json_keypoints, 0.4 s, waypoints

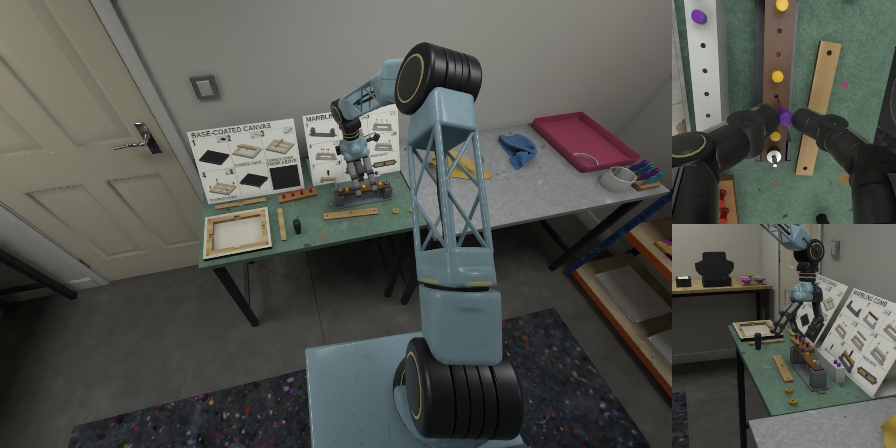R 845 -13 156, -8 -19 -98, -99 -9 10, 9, tips 0 -16 176, 30 109 169, 0 16 178, -30 109 168. Camera 13 193 955, 60 -8 -80, -14 -99 0
{"arm": {"points": [854.6, 9.1, 273.6, 859.3, -11.8, 154.6, 830.8, -14.5, 157.4], "thumb": [0.0, -15.7, 176.0], "index": [30.3, 109.0, 168.8], "middle": [0.0, 16.4, 177.8], "ring": [-30.3, 109.3, 168.4]}}

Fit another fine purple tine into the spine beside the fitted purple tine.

{"arm": {"points": [860.2, 8.6, 263.8, 858.5, -13.2, 145.4, 838.7, -15.0, 147.7], "thumb": [0.0, -11.9, 174.2], "index": [30.3, 109.5, 168.3], "middle": [0.0, 11.8, 176.6], "ring": [-30.3, 110.0, 168.0]}}
